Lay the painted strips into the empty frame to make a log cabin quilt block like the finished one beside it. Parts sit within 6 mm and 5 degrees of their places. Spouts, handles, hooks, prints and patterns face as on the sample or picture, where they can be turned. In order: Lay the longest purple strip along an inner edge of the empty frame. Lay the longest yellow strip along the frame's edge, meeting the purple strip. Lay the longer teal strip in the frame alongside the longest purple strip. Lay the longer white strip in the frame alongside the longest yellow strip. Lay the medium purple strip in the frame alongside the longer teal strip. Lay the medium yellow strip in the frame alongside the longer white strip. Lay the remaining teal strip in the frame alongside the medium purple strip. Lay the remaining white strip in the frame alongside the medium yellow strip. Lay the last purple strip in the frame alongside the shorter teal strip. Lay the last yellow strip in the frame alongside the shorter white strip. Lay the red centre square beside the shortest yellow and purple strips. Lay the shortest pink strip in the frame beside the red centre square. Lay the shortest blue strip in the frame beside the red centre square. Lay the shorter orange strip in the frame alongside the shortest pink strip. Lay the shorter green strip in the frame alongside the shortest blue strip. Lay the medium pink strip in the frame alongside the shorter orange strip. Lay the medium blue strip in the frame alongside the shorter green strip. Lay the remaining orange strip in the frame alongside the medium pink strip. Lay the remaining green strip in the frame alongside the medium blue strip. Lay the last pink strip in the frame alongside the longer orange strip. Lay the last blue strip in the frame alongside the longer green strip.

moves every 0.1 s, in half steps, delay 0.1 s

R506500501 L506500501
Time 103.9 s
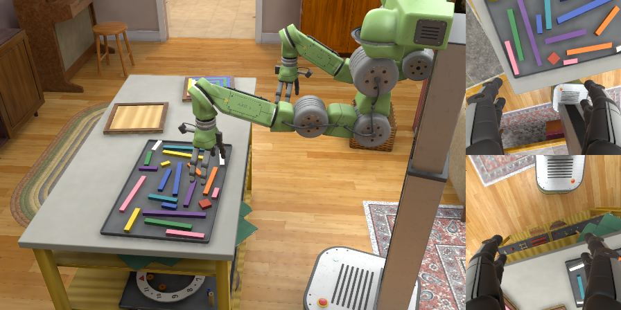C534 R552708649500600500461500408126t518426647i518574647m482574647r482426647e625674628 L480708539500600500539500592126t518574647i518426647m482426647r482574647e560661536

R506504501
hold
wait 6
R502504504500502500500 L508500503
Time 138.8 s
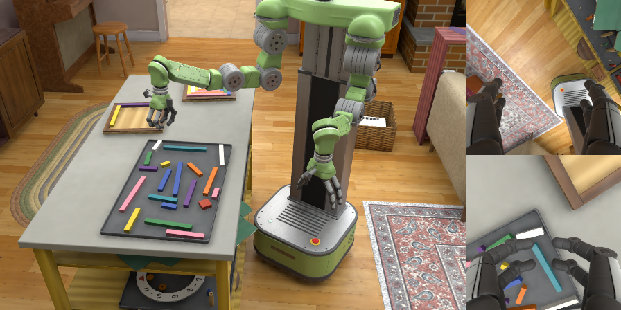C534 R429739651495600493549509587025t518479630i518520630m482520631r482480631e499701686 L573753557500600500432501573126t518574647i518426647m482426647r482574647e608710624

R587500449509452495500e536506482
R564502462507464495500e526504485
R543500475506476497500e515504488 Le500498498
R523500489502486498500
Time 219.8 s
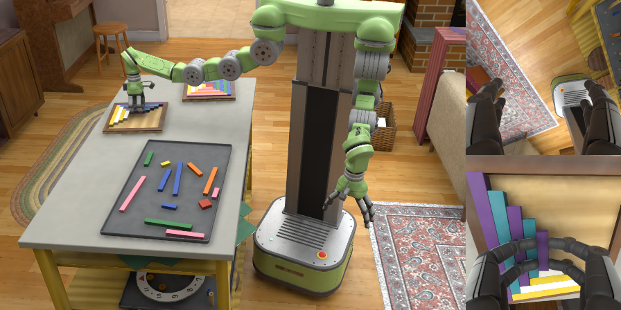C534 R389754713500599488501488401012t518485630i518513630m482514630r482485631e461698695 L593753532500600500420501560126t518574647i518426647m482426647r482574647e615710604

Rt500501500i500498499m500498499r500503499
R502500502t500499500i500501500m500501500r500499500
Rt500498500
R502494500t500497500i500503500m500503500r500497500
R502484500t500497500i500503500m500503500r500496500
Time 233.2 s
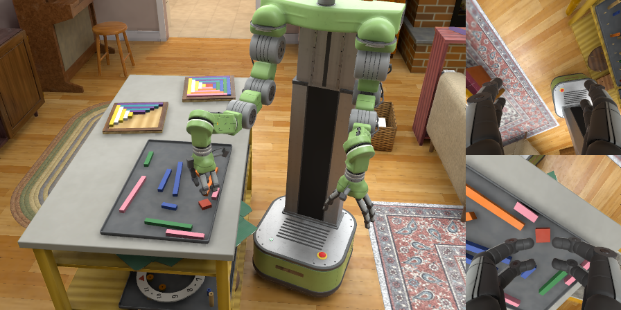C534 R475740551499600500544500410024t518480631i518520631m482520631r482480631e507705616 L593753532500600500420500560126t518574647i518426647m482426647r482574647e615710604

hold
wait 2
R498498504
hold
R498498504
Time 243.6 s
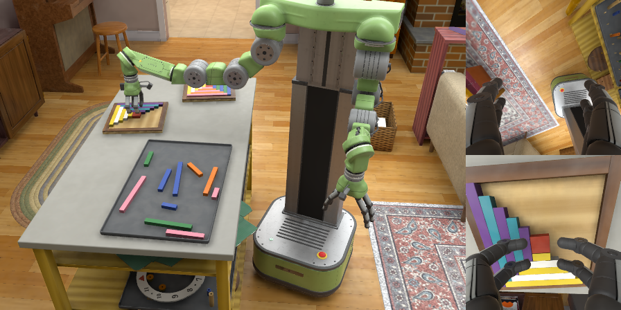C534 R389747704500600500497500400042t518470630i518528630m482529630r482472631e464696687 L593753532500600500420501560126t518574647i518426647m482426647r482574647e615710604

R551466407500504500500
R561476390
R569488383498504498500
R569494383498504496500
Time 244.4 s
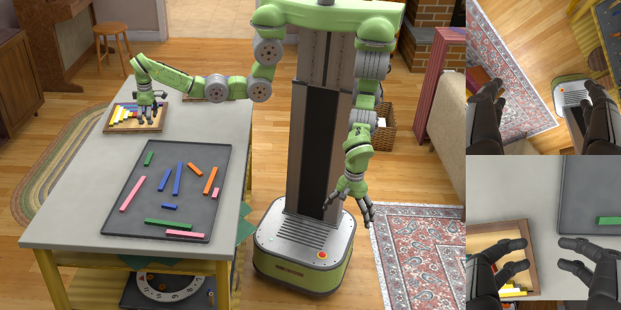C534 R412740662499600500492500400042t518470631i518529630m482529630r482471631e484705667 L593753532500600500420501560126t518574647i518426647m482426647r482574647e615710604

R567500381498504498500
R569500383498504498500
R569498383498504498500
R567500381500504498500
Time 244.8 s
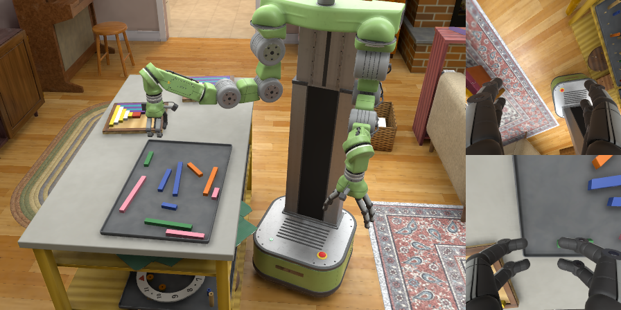C534 R425740638499600500489500401042t518470631i518529630m482529630r482471631e495706658 L593753532500600500420501560126t518574647i518426647m482426647r482574647e615710604

R567500381500504498500
R567500383498504498500e526486463 Le500502498
R567498383498504498500e520488461
R567498383e517488456 Le500504498
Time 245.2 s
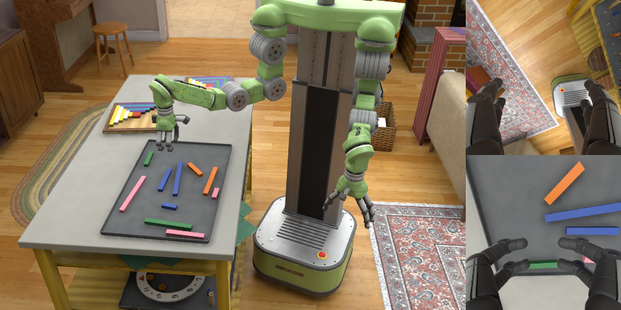C534 R439740613499600501486501401042t518470631i518529630m482529630r482471631e501704650 L593753532501600500420501560126t518574647i518426647m482426647r482574647e615710604

R567500385498504500500e514490452
R567498385498504500500
R565498384498504500500
R565498386498504500500
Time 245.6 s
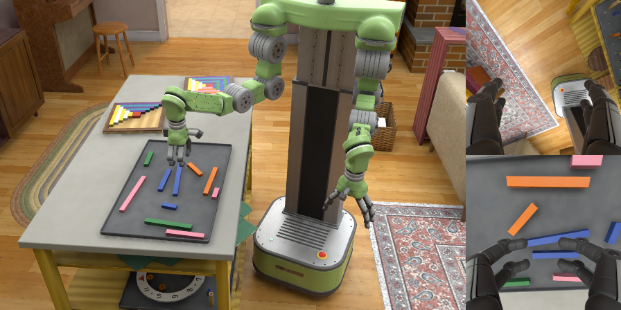C534 R452740589499600501483501401042t518470631i518529630m482529630r482471631e504702640 L593753532500600500420501560126t518574647i518426647m482426647r482574647e615710604

R560498392
R553498405498502498500
R540498429498502498500
R529498452498502500500
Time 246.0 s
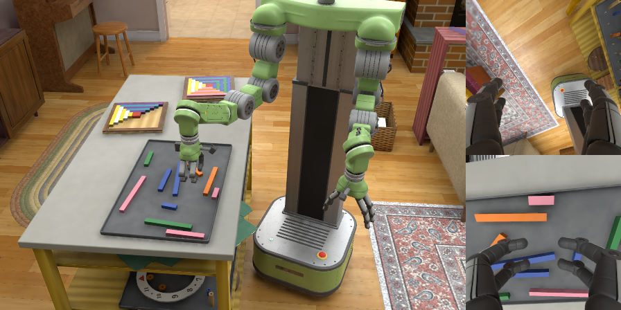C534 R465740566500600501481501402042t518470631i518529630m482529630r482471631e505702627 L593753532500600500420501560126t518574647i518426647m482426647r482574647e615710604

R514496478
R505496493
hold
hold
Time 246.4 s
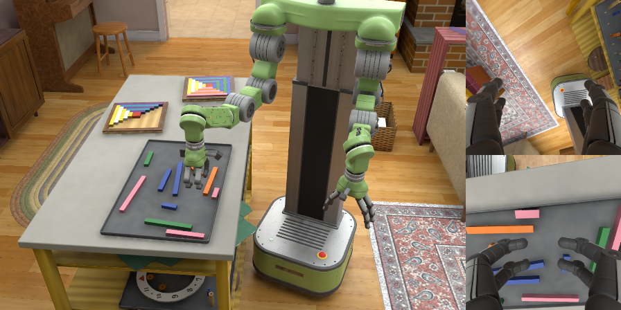C534 R469740560500600501480501402042t518470631i518529630m482529630r482471631e506701623 L593753532500600500420500560126t518574647i518426647m482426647r482574647e615710604

hold
hold
R498500504
hold
hold
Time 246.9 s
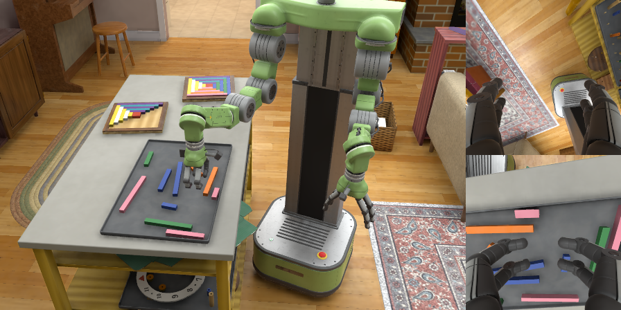C534 R468740560500600500480500402042t518470631i518529630m482529630r482471631e506702623 L593753532500600500420500560126t518574647i518426647m482426647r482574647e615710604

R500498502
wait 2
R504516514502500500500
R505534528508500499500
R506548536512500497500
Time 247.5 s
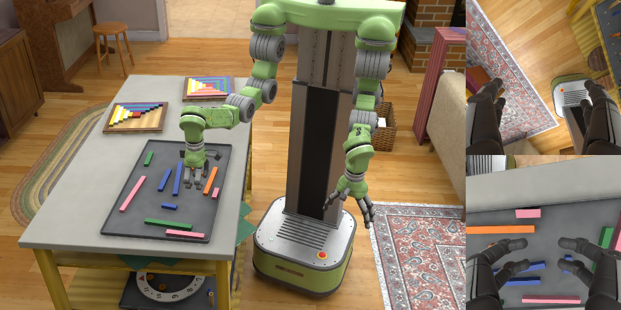C534 R468742561500600502480502402042t518470631i518529630m482529630r482471631e506702623 L593753532500600500420500560126t518574647i518426647m482426647r482574647e615710604

R508550537514500496500
R508550531516500496500
R507546521516500498500
R503534510512500499500
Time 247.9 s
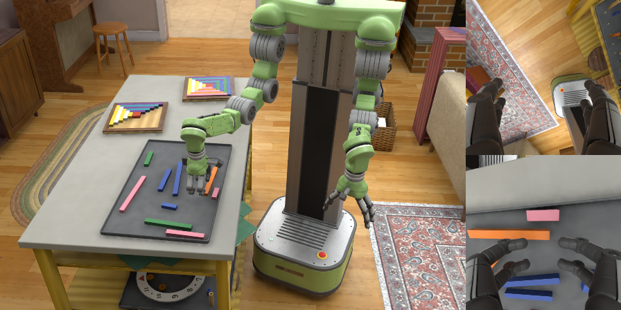C534 R470753568502599512480512403042t518470631i518529630m482529630r482471631e507706626 L593753532500600500420500560126t518574647i518426647m482426647r482574647e615710604

R500524504508500499500
R501514506
R503506512
R504500520
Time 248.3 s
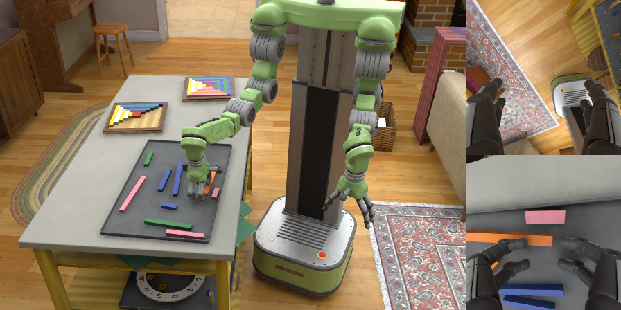C534 R470758570503598517480517403042t518470631i518529630m482529630r482471631e507708625 L593753532500600500420500560126t518574647i518426647m482426647r482574647e615710604

R505498524
R508498529
R508498535
R509500539
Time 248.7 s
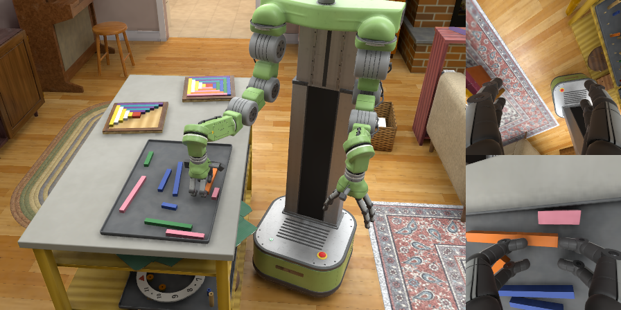C534 R471757575503599516480517403042t518470631i518529630m482529630r482471631e508709629 L593753532500600500420500560126t518574647i518426647m482426647r482574647e615710604

R509500539
R508498531
R505498522
R501500512
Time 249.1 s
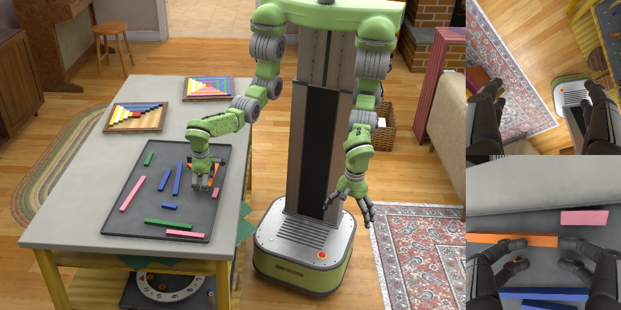C534 R473757581503599516480517403042t518470631i518529630m482529630r482471631e511710635 L593753532500600500420500560126t518574647i518426647m482426647r482574647e615710604

hold
hold
hold
R502486500498500500500t500508500i500495501m500496501r500505500
R504472498496500500500
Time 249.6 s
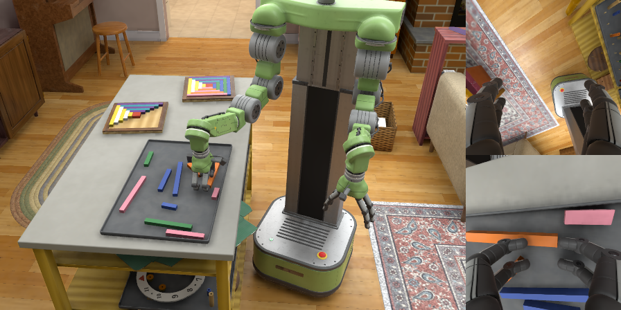C534 R473758582503599517480517403042t518470631i518529630m482529630r482471631e512710636 L593753532500600500420500560126t518574647i518426647m482426647r482574647e615710604

R503462494490490501500i500495500m500495500r500505500e505476505 Le500502498
R505456487486476502500i500495500m500495500r500505500
R506452479484458502500i500496500m500495500r500504500
R507454475484440500500m500496500
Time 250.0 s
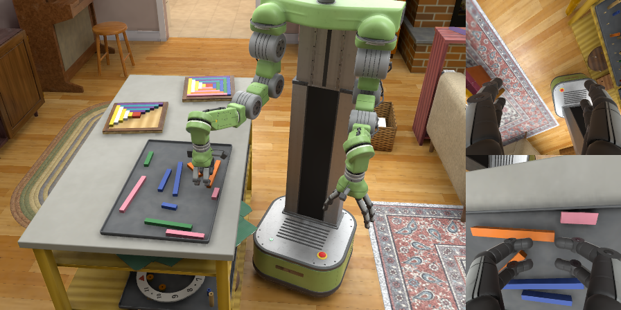C534 R473751580501599511488511401029t518478631i518524631m482524631r482476631e513706637 L593753532500600500420500560126t518574647i518426647m482426647r482574647e615710604

R505460475486426498500t500498499i500498499m500499499
R505466475490418497500t500501499i500495498m500495498r500505498
R505472475494414499500t500499500i500499500m500499500r500501500
R505478477498412500500t500502499i500497499m500496499r500503499
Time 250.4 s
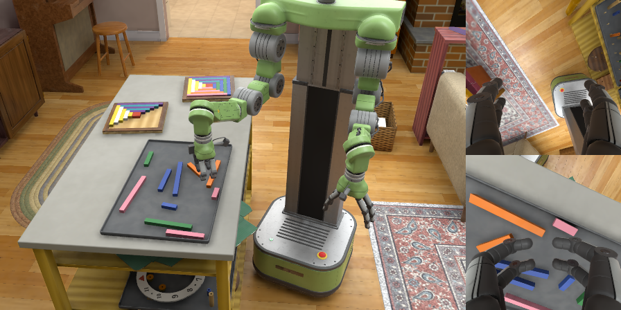C534 R474742575500600501537501407026t518478630i518520630m482521630r482480630e513702637 L593753532500600500420500560126t518574647i518426647m482426647r482574647e615710604

R506488479500414500500t500501500i500502501m500501501r500498501
R506494481500418500500
R504500485500426500500t500501501
R503500490500438500500
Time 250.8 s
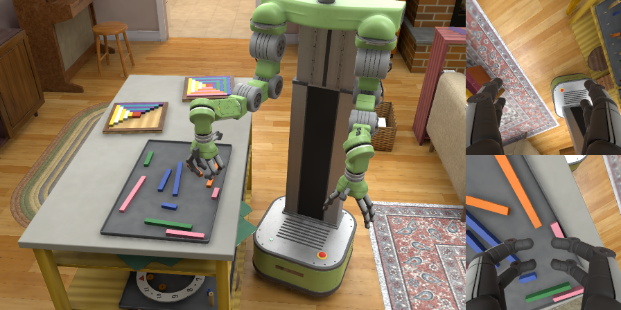C534 R475740570500600500584500446024t518479630i518519630m482519630r482480630e513697634 L593753532500600500420500560126t518574647i518426647m482426647r482574647e615710604

R501498494500456500500
R502498498500472500500
R502498500500486500500
hold
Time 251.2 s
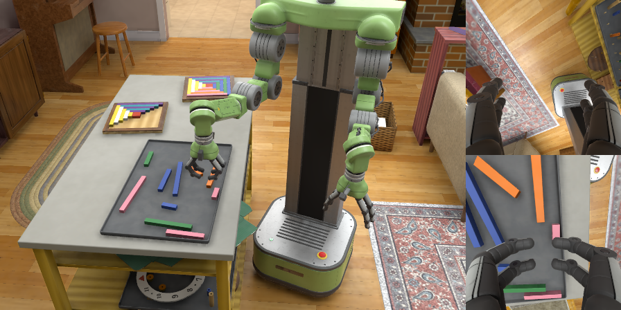C534 R475740568500600500597500478024t518480631i518520631m482520630r482480631e512695633 L593753532500600500420500560126t518574647i518426647m482426647r482574647e615710604

hold
hold
R506512501497500494500
R512524501497500490500
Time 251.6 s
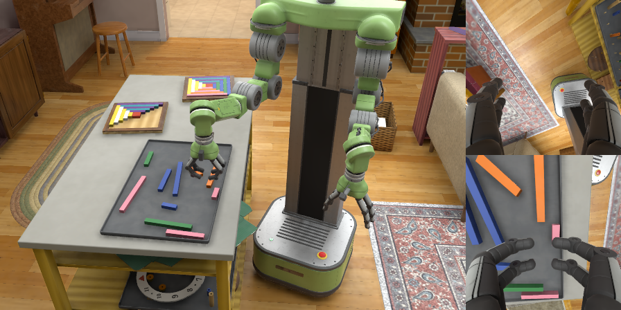C534 R475740567500600500598500480024t518480631i518520631m482520630r482480631e512695633 L593753532500600500420500560126t518574647i518426647m482426647r482574647e615710604

R518534500497500488500
R522536497496498486500
R526542497497498488500
R524542497499500492500
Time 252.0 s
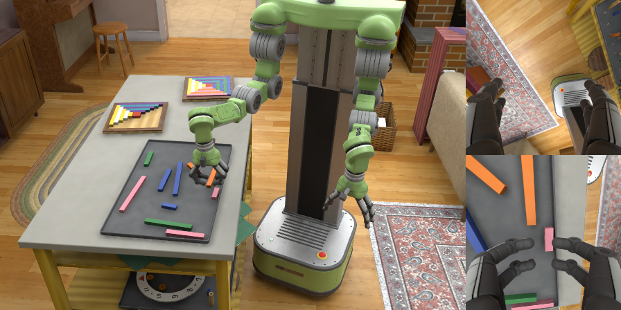C534 R480747567509600498598490481024t518480631i518520631m482520630r482480631e512699633 L593753532500600500420500560126t518574647i518426647m482426647r482574647e615710604

R518542498500500496500
R510538499
R506532501
R504522502
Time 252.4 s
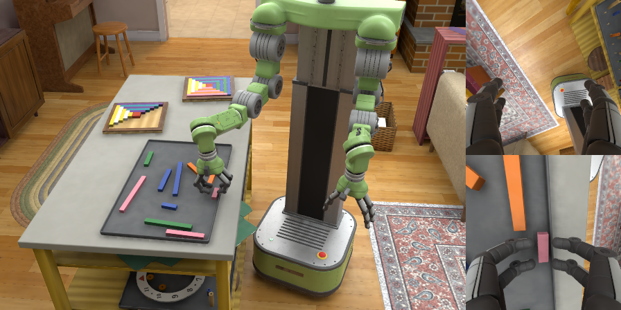C534 R483756566512599498597488481024t518480631i518520631m482520630r482480631e513704634 L593753532500600500420500560126t518574647i518426647m482426647r482574647e615710604

R502512502
hold
hold
Rt500503500i500497500m500498500r500503500
Rt500506500i500495500m500495500r500505500
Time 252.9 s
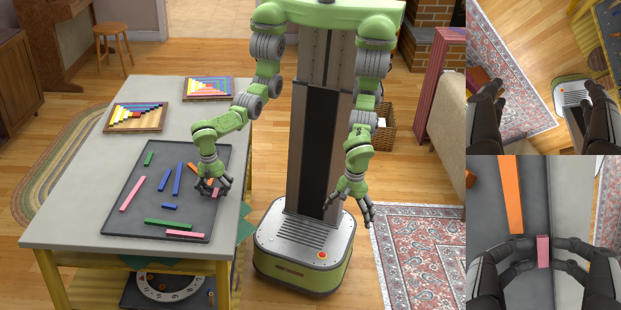C534 R483758566512599498597488481024t518480631i518520630m482520630r482480631e513706634 L593753532500600500420500560126t518574647i518426647m482426647r482574647e615710604

Rt500505500
Rt500504500i500495500m500495500r500505500
Rt500503500i500496500m500495500r500505500
Rt500498500i500501500r500502500
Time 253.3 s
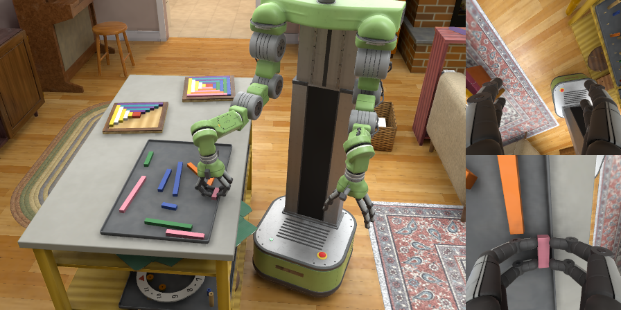C534 R483758566512599498597488481014t518485631i518516630m482515630r482485631e513706634 L593753532500600500420500560126t518574647i518426647m482426647r482574647e615710604

Rt500499499i500498499m500498499r500503498
Rt500501497i500495497m500495497r500505496
R500498502t500502498i500495498r500505497
R500484502
R500468504r500505498
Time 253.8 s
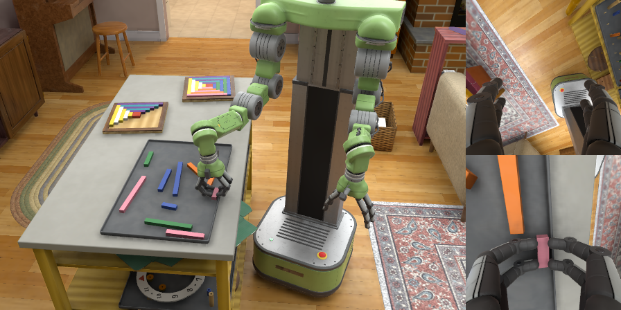C534 R483758566512599498597488481013t518485629i518514629m482514630r482485630e513706634 L593753532500600500420500560126t518574647i518426647m482426647r482574647e615710604

R495448509500502500500t500502499i500496498m500495497r500506497
R486440520500506500500t500503499i500495498m500494497r500507497
R470440540500512502500i500494497m500493496r500508496
R455448560500518502500
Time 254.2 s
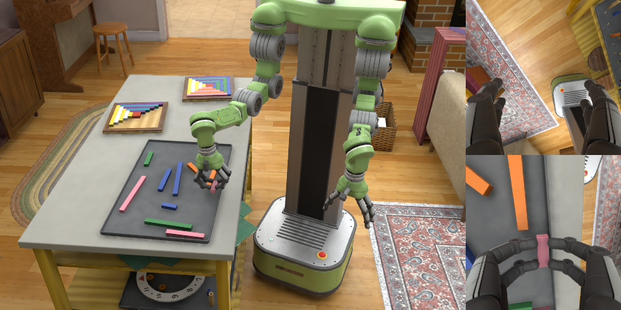C534 R482749568512599497597488479013t518485629i518514630m482514630r482486630e513702635 L593753532500600500420500560126t518574647i518426647m482426647r482574647e615710604

R439460580500524502500e488496536
R427472595502528502500e485506540 Le500502498
R421484602502532502500
R420492604502532502500
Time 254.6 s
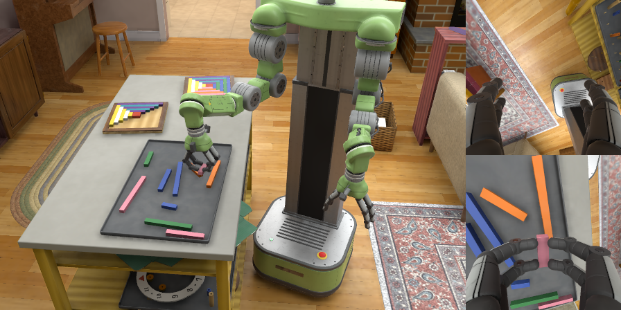C534 R470741583509599495593490464013t518485630i518514630m482514630r482486630e511700643 L593753532500600500420500560126t518574647i518426647m482426647r482574647e615711604

R422500604502532502500
R420500606504532504500
R420500608504532504500
R420500608502532504500
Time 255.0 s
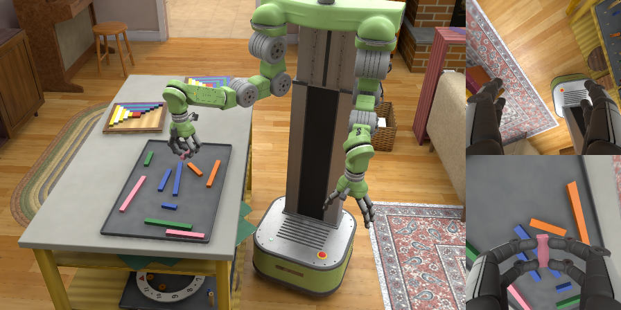C534 R453740604507600494582491443013t518485630i518514630m482514630r482486630e508700651 L593753532500600500420500560126t518574647i518426647m482426647r482574647e615711604

R422500608502532502500
R422500608504530502500
R422500608504530504500
R422498608504532504500
